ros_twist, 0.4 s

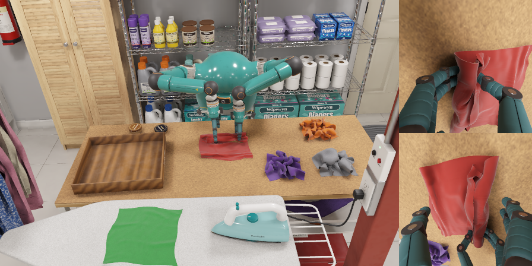R 528 -63 75, 15 7 -99, -99 2 -15, 126, tips 0 -76 145, 12 74 147, -12 74 147. L 501 56 29, 14 0 -99, 99 0 14, 26, tips 0 26 144, 12 -18 147, -12 -17 146. Base. Camera 1967 -32 1102, -81 -6 -58, -4 100 -5

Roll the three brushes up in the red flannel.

right_twist: {linear: {x: 0.087, y: 0.053, z: 0.012}, angular: {x: 0.26, y: -0.05, z: -0.02}}
right_gripper: {position: 0.126}
right_thumb: {thumb_x: 0.000, thumb_y: 0.000, thumb_z: 0.000}
right_index: {index_x: 0.000, index_y: 0.000, index_z: 0.000}
right_middle: {middle_x: 0.000, middle_y: 0.000, middle_z: 0.000}
left_twist: {linear: {x: 0.000, y: 0.000, z: 0.000}, angular: {x: 0.00, y: 0.00, z: 0.00}}
left_gripper: {position: 0.011}
left_thumb: {thumb_x: 0.000, thumb_y: 0.000, thumb_z: 0.000}
left_index: {index_x: 0.000, index_y: 0.000, index_z: 0.000}
left_middle: {middle_x: 0.000, middle_y: 0.000, middle_z: 0.000}
cmd_vel: {linear: {x: 0.000, y: 0.000}, angular: {z: 0.000}}
